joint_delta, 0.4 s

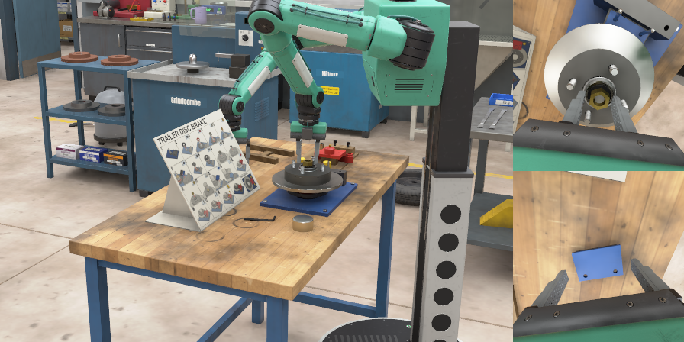R joints 77 42 -115 87 80 -55 -35, 588 -287 38, 1 1 -100, 100 -9 1, 104. L joints 104 -4 -137 123 74 -43 -151, 331 1 132, 1 1 -100, -99 15 0, 43. Torso joints 837. Base. Camera 488 2236 806, 0 -95 -30, -100 0 0

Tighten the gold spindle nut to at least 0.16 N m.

R500499500500500500501500 L481521518502496467663500 B500500500
